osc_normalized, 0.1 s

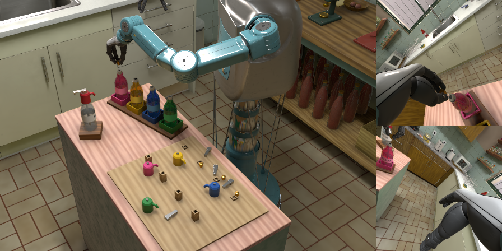R 357 -426 1124, 0 0 -100, 100 0 0, 96, tips 15 -12 123, 21 106 124, 4 106 125. L 558 -46 1093, 0 0 -100, -71 71 0, 8, tips 16 -35 125, 24 -59 125, 7 -59 126. Base. Camera 609 1622 2098, -16 -76 -63, -98 20 0

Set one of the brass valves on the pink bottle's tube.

[0.000, 0.000, 0.000, 0.000, 0.000, 0.000, -1.00, 0.000, 0.000, 0.000, 0.000, 0.000, 0.000, 0.000, 0.000, 0.000, 0.006, 0.002, -0.038, 0.000, 0.000, 0.000, 1.00, 0.005, -0.011, 0.000, 0.000, 0.000, 0.000, 0.000, 0.000, 0.000, 0.000, 0.000, 0.000]
